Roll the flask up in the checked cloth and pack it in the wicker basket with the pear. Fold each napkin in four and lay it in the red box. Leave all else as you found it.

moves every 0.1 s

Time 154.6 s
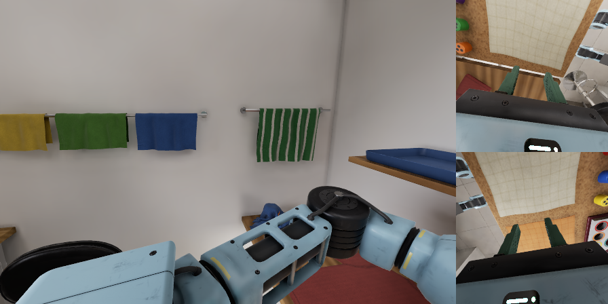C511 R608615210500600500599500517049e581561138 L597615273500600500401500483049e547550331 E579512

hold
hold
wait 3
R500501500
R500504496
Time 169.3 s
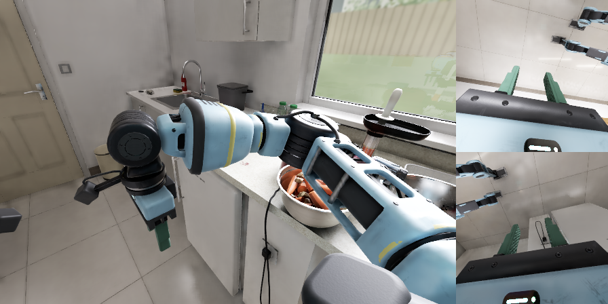C527 R464586319500600500438500579049e539542338 L415586279500600500562500421049e383531207 E460528

B566498500
B568498500
B570497499
B571497499
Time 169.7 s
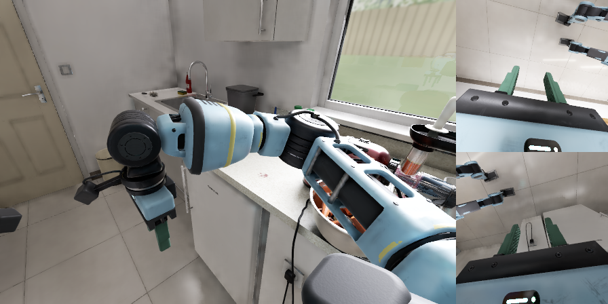C527 R464586319500600500438500579049e540542337 L415586279500600500562500421049e383531207 E460528

B572497499
B573497499
B574498499
B574498499
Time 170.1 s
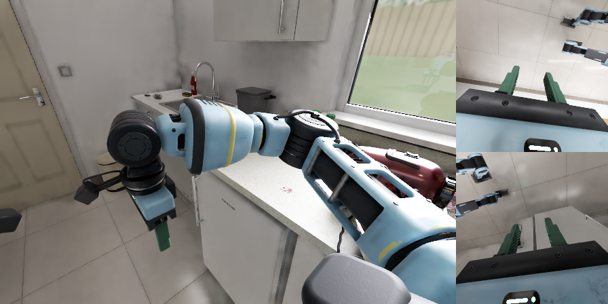C527 R464586319500600500438500578049e540542337 L415586279500600500562500421049e383531207 E460528

B574497499
B574497499
B574497499
B574498499
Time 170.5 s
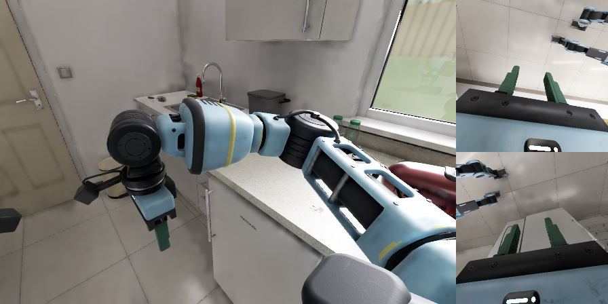C527 R464586319500600500438500578049e540542337 L415586279500600500562500421049e383531207 E460528

B573498499
B571497499
B570497500
B569498500
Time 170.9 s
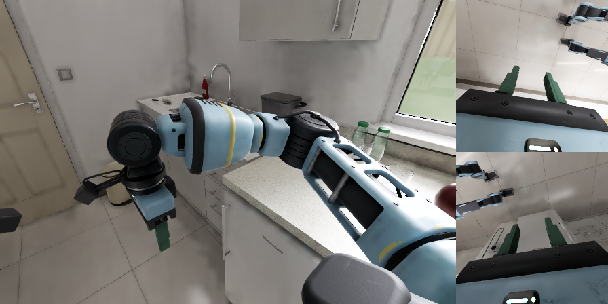C527 R464586319500600500438500579049e537542340 L415586279500600500562500421049e381531210 E460528

B567498499
B565498499
B563498499
B561498499
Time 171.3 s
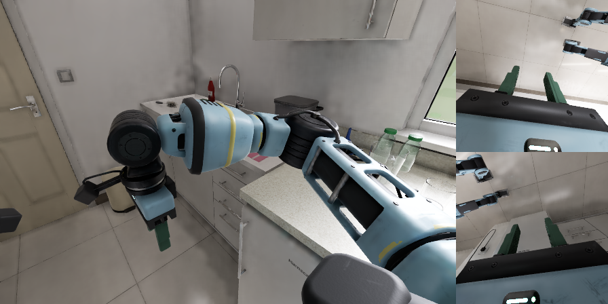C527 R464586319500600500438500579049e537542340 L415586279500600500562500421049e381531210 E460528

B558497499
B555498499
B552498500
B549498500
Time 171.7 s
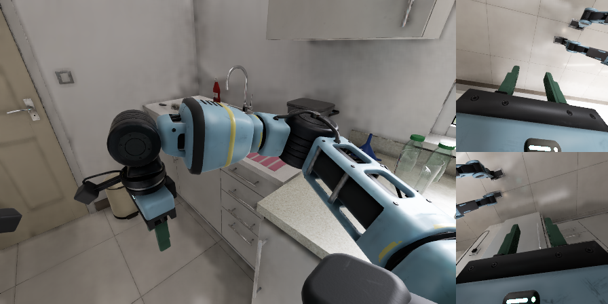C527 R464586319500600500438500579049e539542338 L415586279500600500562500421049e382531208 E460528

B546498500
B542499499
B539499499
B535499499
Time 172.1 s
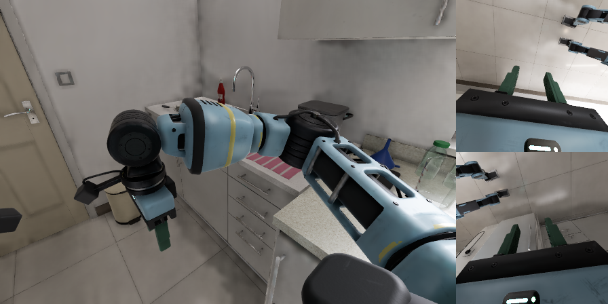C527 R464586319500600500438500579049e537542340 L415586279500600500562500421049e381531210 E460528

B531499500
B527499500
B523499500
B519499500
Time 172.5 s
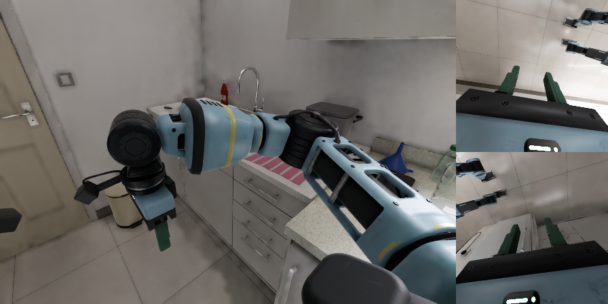C527 R464586319500600500438500579049e537542340 L415586279500600500562500421049e381531210 E460528

B515499500
B511500500
B506500500
hold
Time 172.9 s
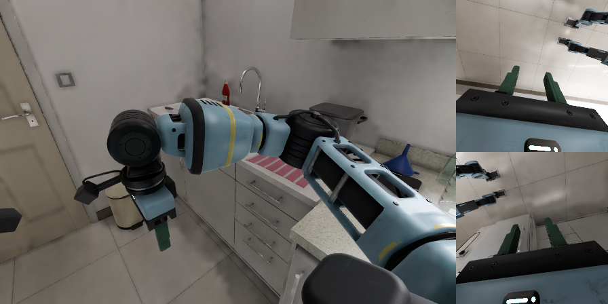C527 R464586319500600500438500579049e538542340 L415586279500600500562500421049e381531210 E460528

hold
hold
hold
hold
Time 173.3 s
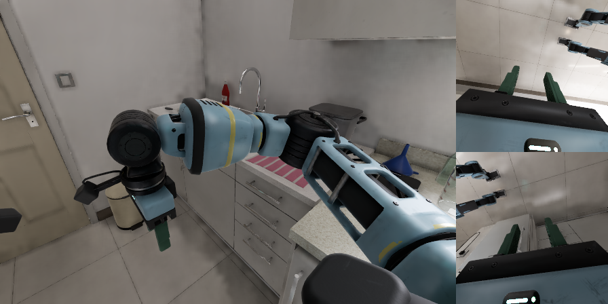C527 R464586319500600500438500578049e537542341 L415586279500600500562500421049e381531210 E460528

E503502
E520512
E550530
E583550
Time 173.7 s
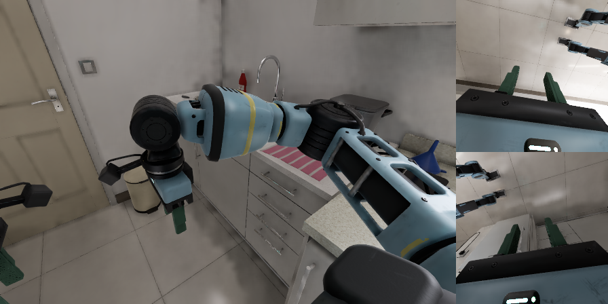C530 R471585322500600500444500583049e546541337 L420585286500600500555500417049e380530220 E465531

E607565
E615569
E605563
E577546
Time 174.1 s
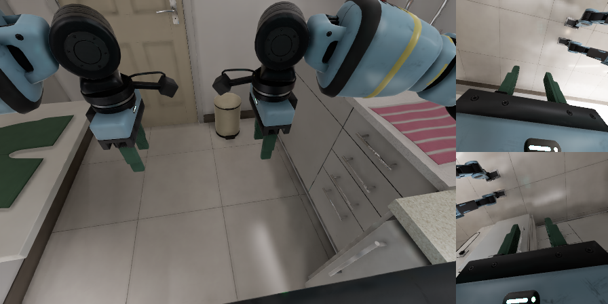C548 R522578325500600500493500600049e595534302 L460578320500600500506500400049e392523282 E494548

hold
hold
hold
hold
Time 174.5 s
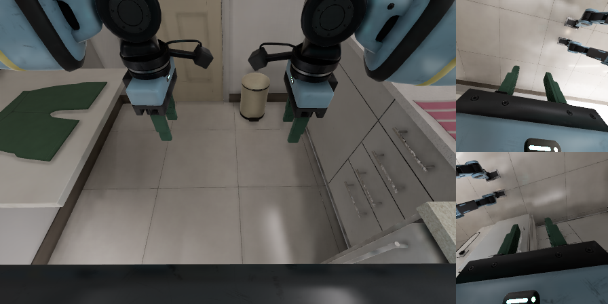C551 R532577323500600500503500600049e602533292 L469577324500600500496500400049e398522293 E500552

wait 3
B500501499
B503502494
B508505488
B513508481
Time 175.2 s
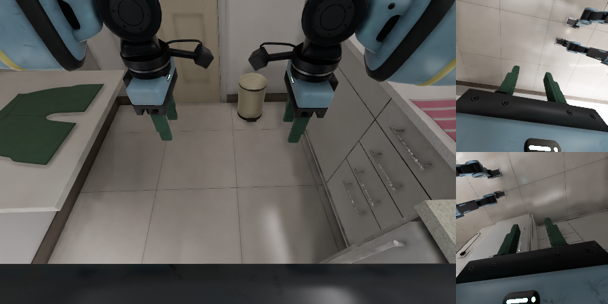C551 R532576323500600500503500600049e601533293 L469576324500600500496500400049e398522293 E500552

B517511474
B521513467
B526515461
B529518455
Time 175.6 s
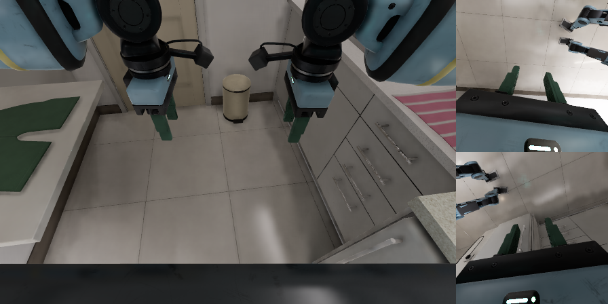C551 R532576323500600500503500600049e602533293 L469576324500600500496500400049e398522294 E500552

B533520449
B537521444
B540523440
B543525435
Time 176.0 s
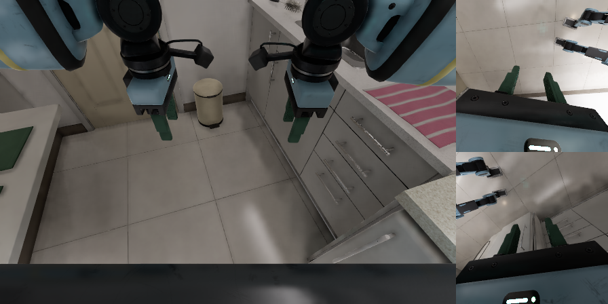C551 R532577323500600500503500600049e601533293 L469576324500600500496500400049e398522289 E500552

B546526431
B548527427
B550528424
B552530421
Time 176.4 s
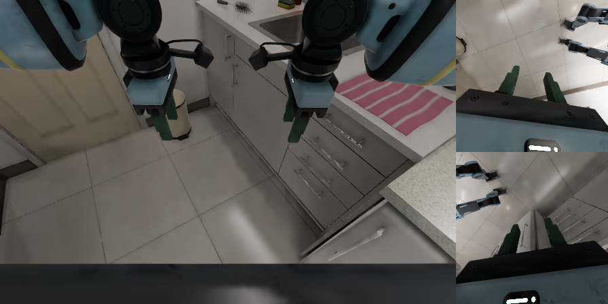C551 R532576323500600500503500600049e601533293 L469576324500600500496500400049e398522288 E500552

B553530420
B555530419
B555530418
B555531417
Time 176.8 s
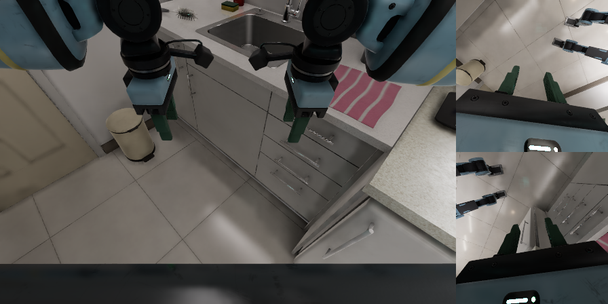C551 R532577323500600500503500600049e601533292 L469577324500600500496500400049e398522287 E500552

B555531417
B555530418
B553529420
B552529422
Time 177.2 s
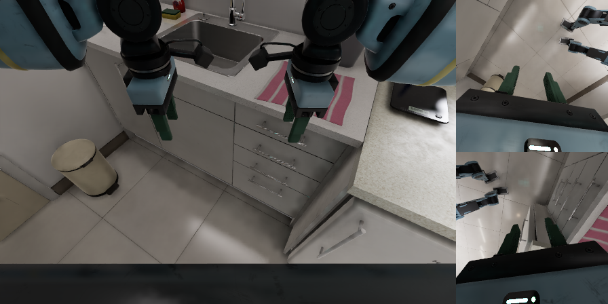C551 R532577323500600500503500600049e601533292 L469577324500600500496500400049e398522287 E500552

B550528424
B548527427
B545526431
B543525436
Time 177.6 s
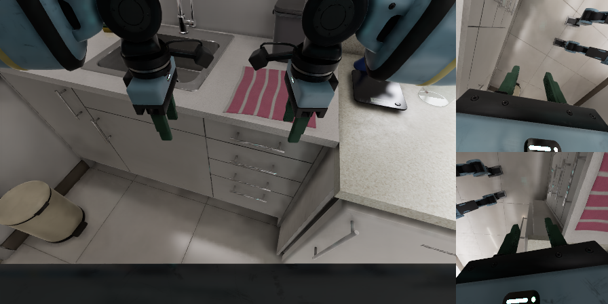C551 R532577323500600500503500600049e601533292 L469577324500600500496500400049e398522288 E500552

B540523440
B536521444
B533520449
B529518456
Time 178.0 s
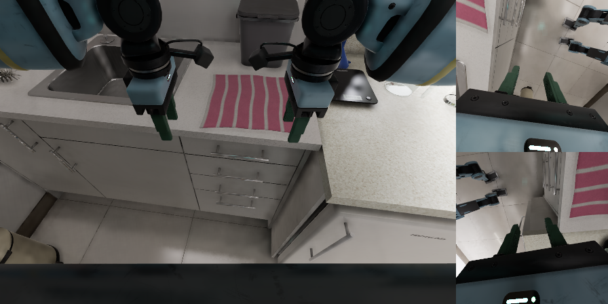C551 R532577323500600500503500600049e602533292 L469577324500600500496500400049e398522293 E500552

B525515462
B520513468
B516510474
B512508481
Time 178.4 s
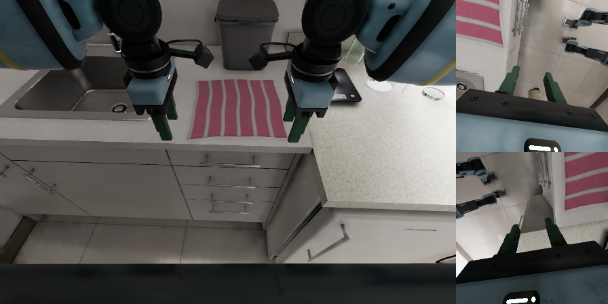C551 R532577323500600500503500600049e602533292 L469577324500600500496500400049e398522292 E500552

B508505488
B504502495
B506500499
B517500500
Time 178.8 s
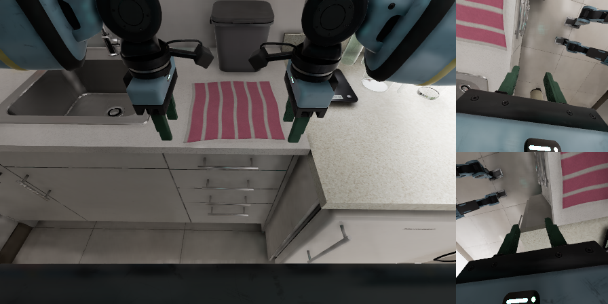C551 R532576323500600500503500600049e602533292 L469576324500600500496500400049e398522294 E500552

B531500500
B544500499
B553501499
B559501500
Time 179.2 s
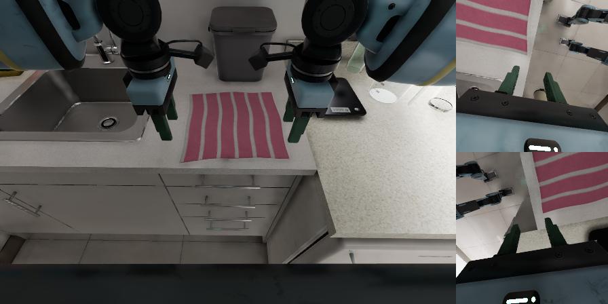C551 R532577323500600500503500600049e602533292 L469577324500600500496500400049e398522293 E500552

B560500500
B558500499
B552500499
B543500500
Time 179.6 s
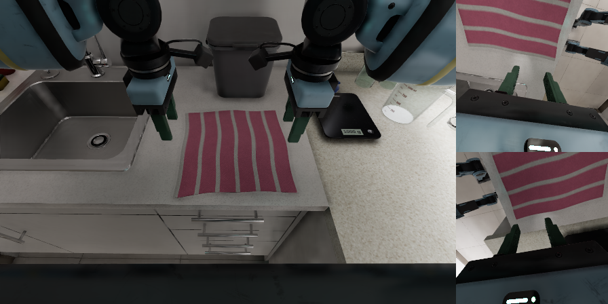C551 R532577323500600500503500600049e602533289 L469577324500600500496500400049e398522290 E500552

B532500500
B518500500
hold
hold
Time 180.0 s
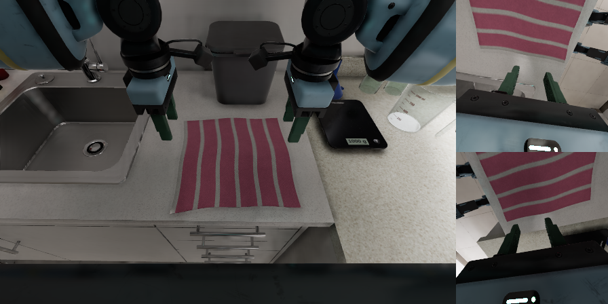C551 R532577323500600500503500600049e602533292 L469577324500600500496500400049e398522293 E500552

hold
hold
hold
hold
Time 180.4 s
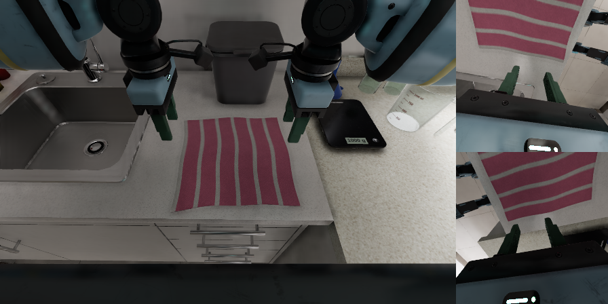C551 R532577323500600500503500600049e602533292 L469577324500600500496500400049e398522293 E500552

hold
hold
hold
hold
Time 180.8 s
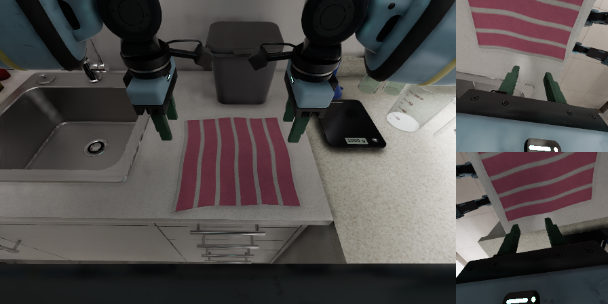C551 R532577323500600500503500600049e602533292 L469576324500600500496500400049e398522293 E500552

R500501504 L500501504
R500503508500499500500 L500503508500499500500
R501507515 L501507514
R501510522500498500497 L502510520500498500500
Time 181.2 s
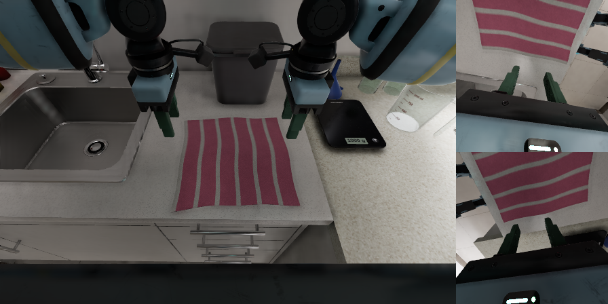C551 R532579328500600500502500600049e601534293 L469579329500600500498500400049e399523295 E500552

R501513526500498500500 L502513525500497500500
R501515529500498500500 L501516527500498500497
R501516529500498500500 L501518527500498500500
R500517528501498500500 L501518527501498500500e513508507
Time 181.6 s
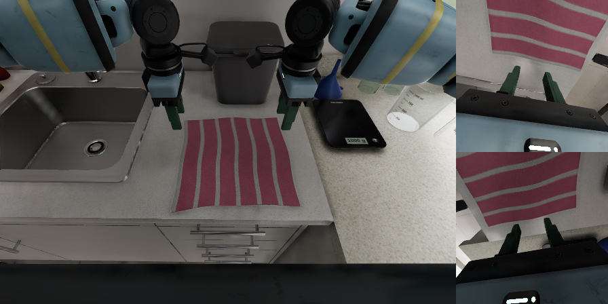C551 R533585340500600499499501600046e596538296 L470586340500600499501499400046e405528298 E500552

R501519526501498500500 L501519525
R501520525500499500497 L501519524500499500500
R501520525e486506505 L500521523500499500500
R501522524 L500522522501499500497
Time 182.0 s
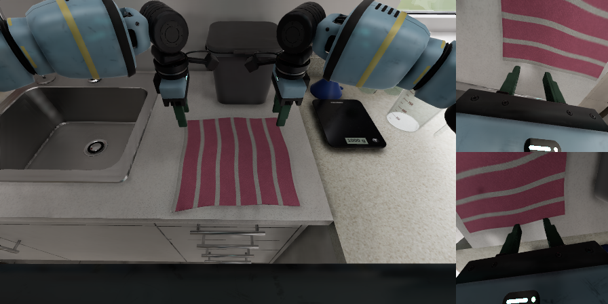C551 R533594352500600499498501600043e590541298 L470595351500600499503499400046e411533301 E500552

R501523522 L500523520
R500523519 L500523518500500500497
R500520516 L500520515
R500517513 L500517511
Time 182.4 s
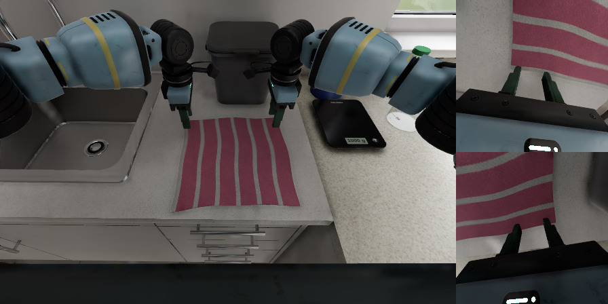C551 R534604360500600499498501600043e583546300 L471604358500600499503499400042e417539303 E500552

R501512508 L500512507
R500507504 L500507504
R500503502 L499503502
hold
